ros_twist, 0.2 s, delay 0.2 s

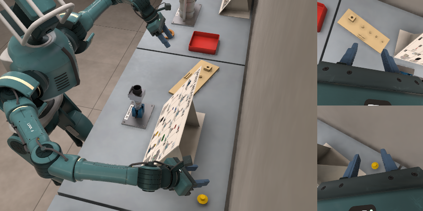R 706 -309 198, 60 58 -55, 70 -72 0, 52. L 452 339 235, 58 4 -81, 6 -100 0, 60. Base. Camera 730 -926 1092, -18 69 -70, 97 25 1

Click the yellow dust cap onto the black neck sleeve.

right_twist: {linear: {x: 0.000, y: 0.001, z: -0.188}, angular: {x: 0.00, y: 0.00, z: 0.00}}
right_gripper: {position: 0.052}
left_twist: {linear: {x: 0.000, y: 0.000, z: 0.000}, angular: {x: 0.00, y: 0.00, z: 0.00}}
left_gripper: {position: 0.060}
cmd_vel: {linear: {x: 0.000, y: 0.000}, angular: {z: 0.00}}
